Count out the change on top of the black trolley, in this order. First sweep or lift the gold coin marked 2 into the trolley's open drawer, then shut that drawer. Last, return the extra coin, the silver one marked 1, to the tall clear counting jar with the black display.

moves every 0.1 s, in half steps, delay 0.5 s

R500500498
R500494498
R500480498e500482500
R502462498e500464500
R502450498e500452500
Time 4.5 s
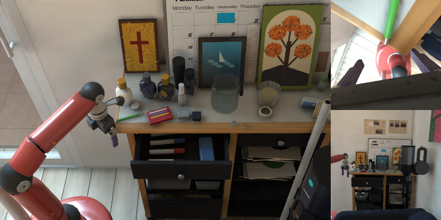C551 R426791462500600500568500426110e369757401

R500448498e502454500
R500454500e500456500
R500468500e498458500
R502484498
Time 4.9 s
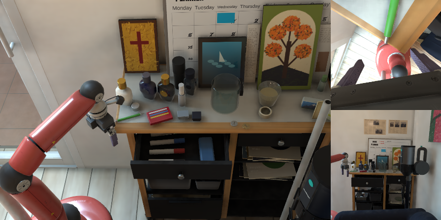C551 R426787461500600500568500426110e369754401

hold
R500500498
hold
hold
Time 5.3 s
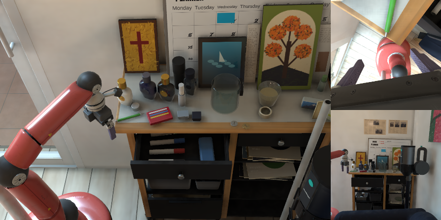C551 R426778462500600500568500426110e369745401

R524492496504500496492
R553486495509498491477
R583478494515498485500
R601474493518496484475
R611470492520496482500
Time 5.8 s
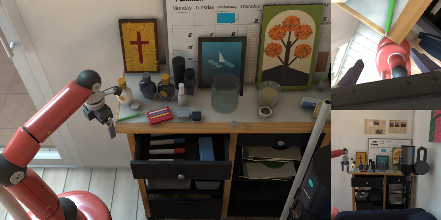C551 R426778462500600500568500426110e369744401

R615470492520496480485
R615470492520496478500
R615474492520496478490
R615478492520496480500
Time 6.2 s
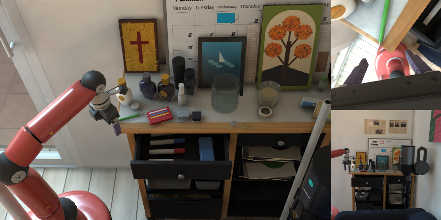C551 R438774461507599507568500427080e373743403

R617482493520498480493
R619488497520498480500
R617492497520498480500
R617498499520496482500
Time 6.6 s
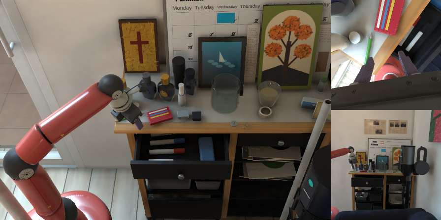C551 R461768460520596521571501430051e380743407

R617502499520496482500
R616508501520498482500
R615510498520498482497
R614510500520498482500
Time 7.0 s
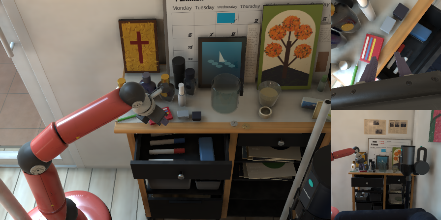C551 R485765459532589534572500431040e391743411

R614510500520498482500
R612512500520498482500
R612512500520496484500
R608512502515498487500
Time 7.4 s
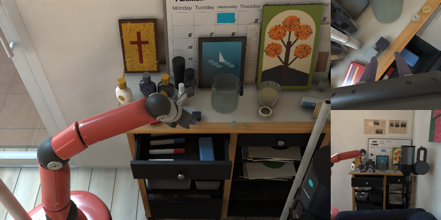C551 R509766459541579546574500433040e405746415

R600514501511498491500
R576510503507500495500
R554508499
R524502502
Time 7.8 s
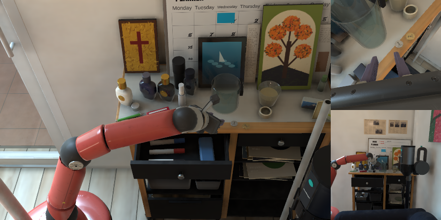C551 R530769459548568555575500434037e418750416

R508500501
hold
hold
hold
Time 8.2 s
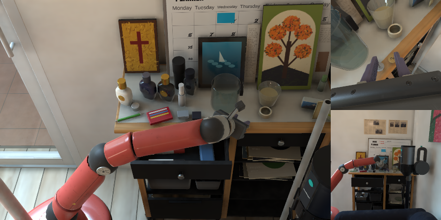C551 R550772459551561561576500435037e437761417

hold
R496496500
hold
R496496500
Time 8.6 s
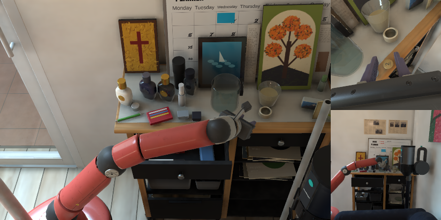C551 R554772459552560561576500435037e441764417

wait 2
R498500500
R498504500
R498506500
R498508500
R498508498
R496508498
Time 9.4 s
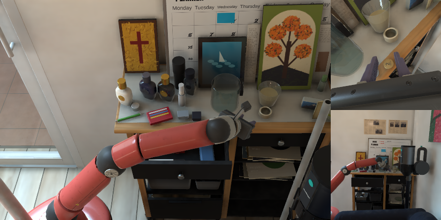C551 R554772459552560561576500435037e440764417

R496506498
R498506500
R498506500
R498506500
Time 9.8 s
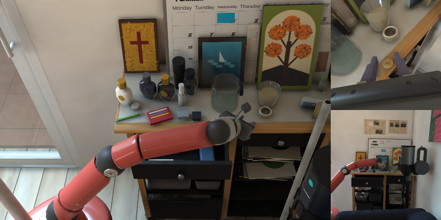C551 R554774459552560561576500435037e440763417

hold
R498502500
hold
R498502500
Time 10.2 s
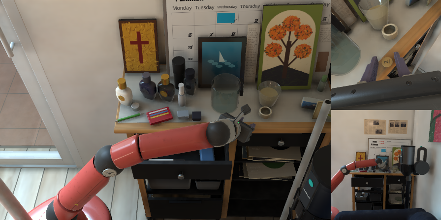C551 R554776459552560561576500435037e439763417

R498502500
R498502500
R498504500
hold
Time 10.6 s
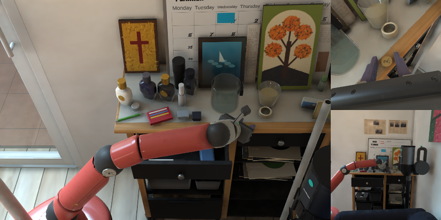C551 R554777459552560561576500435037e439762417

R498506500
R498498500
hold
hold
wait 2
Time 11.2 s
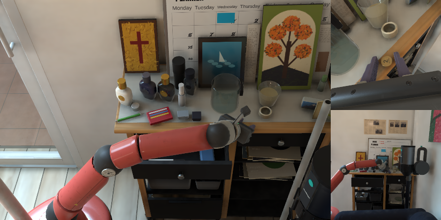C551 R554777459552560561576500435037e438762416

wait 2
R496500500500500500484
hold
R496500502
hold
R498498502
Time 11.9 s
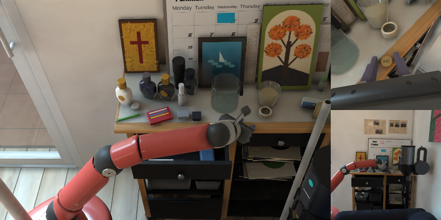C551 R554777459552560561576500435037e439762417

R494488497
R491474493
R487464487
R485466487
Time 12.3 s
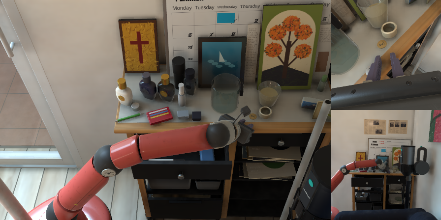C551 R554777458552560561576500435022e439762416

R489480491
hold
hold
hold
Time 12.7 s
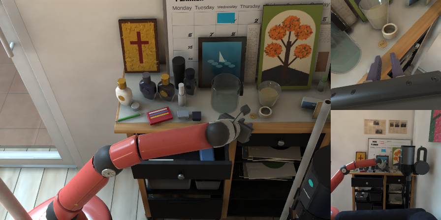C551 R552773457552560561576500435021e438762416

R503496506504502496505
R511496515507506491512
R516496526511510487500
R519498534515512485500
R523504538515512485500
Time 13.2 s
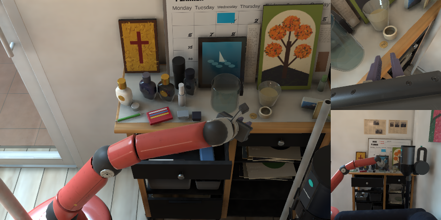C551 R551771456552561561576500435021e438761415

R525510538513512485500
R519510532511510487500
R514508521509508491503
R507502511
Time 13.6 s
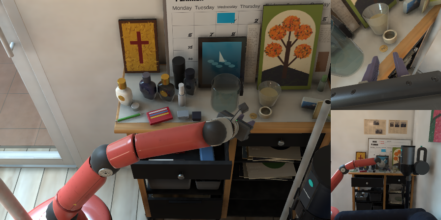C551 R554770460558553561573500431033e435760417

R502500504
hold
hold
hold
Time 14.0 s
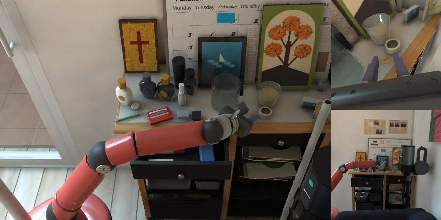C551 R559773467567542561567500426033e434759418

hold
R498500500
R500504502
R502508502
R502508502
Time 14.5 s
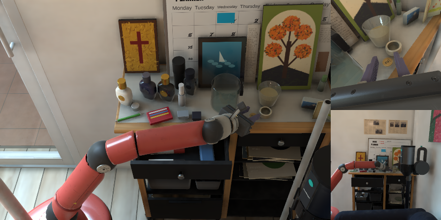C551 R560773468568541561566500425036e434759419

R502508502
R502506502
R500506502
R498504502
R498502500
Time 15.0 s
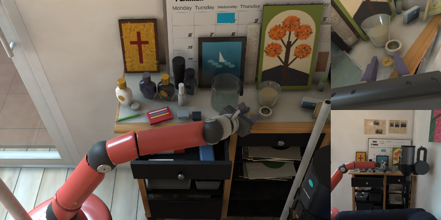C551 R560774468568541561566500425036e434759419

R498500500
R498502500
R498502500
R498504500
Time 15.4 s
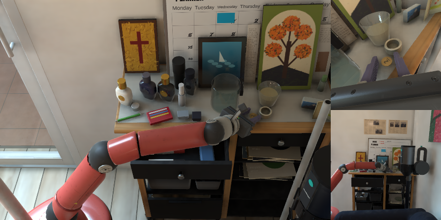C551 R561776469568541561566500425036e435760419

R498506500
hold
R498508500
R498510500
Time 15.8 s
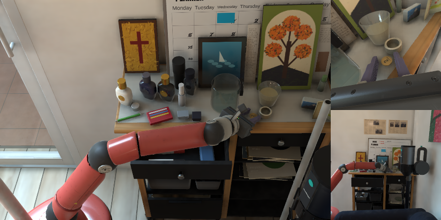C551 R561776469568540561566500425036e435760419

R498498500500500500500
hold
hold
hold
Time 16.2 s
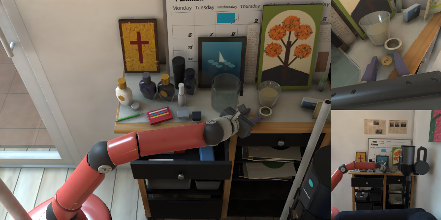C551 R561776469569540561566500425036e435759418

hold
hold
R498500500498500502500
R498500500498500502486
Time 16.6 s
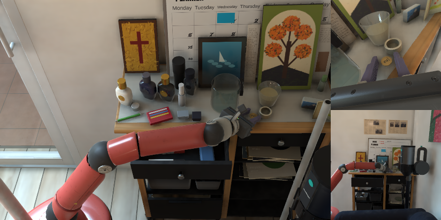C551 R561776469569540561566500425036e434759418

hold
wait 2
R498498498
R494488495500500500496
R491474491
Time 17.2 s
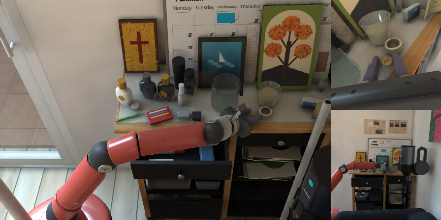C551 R561776469568541561566500425025e435760419

R485464489
R483466486
R489480491
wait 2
R481500486498494502500
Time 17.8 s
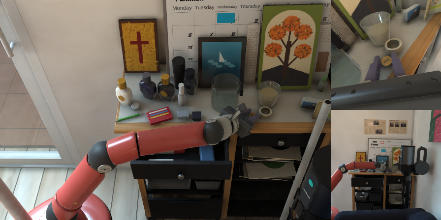C551 R560774468568541561566500425025e433759418

R463502468494488503500
R442502449489480507500
R431506437487476511500
R422508431485472513500
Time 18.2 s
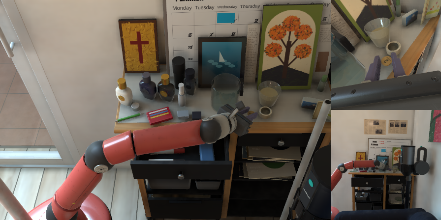C551 R558770466568541560566500425025e432758418

R418510430485472513500
R415518436483470512500
R412526448483470512500
R410544472481470512500
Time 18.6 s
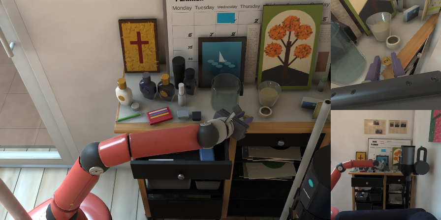C551 R552771461563545564572499430025e429755414

R412558496481472512500
R414568516481474510500
R419568529481478508500
R424560537485486507500
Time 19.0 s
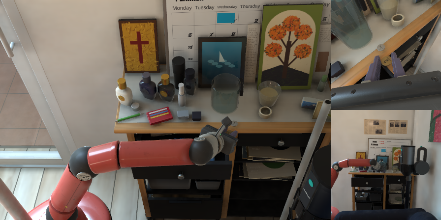C551 R534774446543558569585499448025e421751407

R432550542489492505500
R447536535494496501500
R465528527
R484524517498500500500
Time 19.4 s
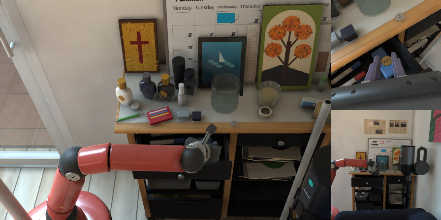C551 R516786446526569568593500464025e413748408

R495524510498500502510
R500514504500500502508
hold
hold
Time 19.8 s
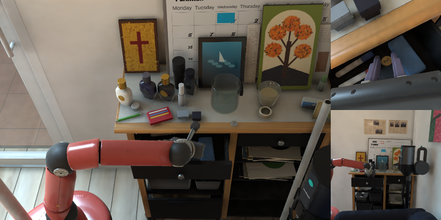C551 R504796453521574564595500470025e405746410

hold
hold
hold
hold
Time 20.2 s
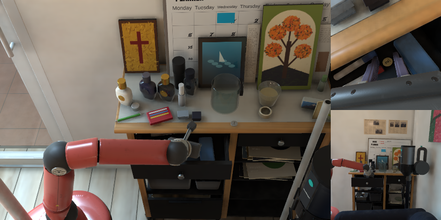C551 R503800455520574564595500469033e405746410

R500500498
hold
hold
hold
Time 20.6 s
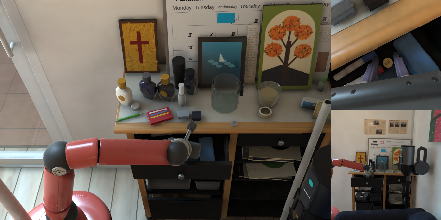C551 R503800455520574564595500469033e405746410

R496474496
R495450486500500498495
R490434461
R486434434502498498493
R484438412504496498500
R483448402506494499492
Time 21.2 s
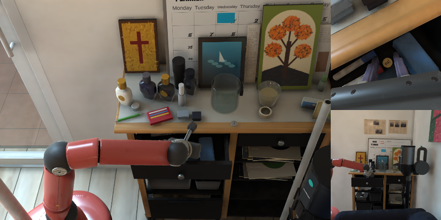C551 R503799455520574564595500469033e405746410

R479462398506496499500
R477478397506498499494
R473510401506504499500
R472542409506508499495
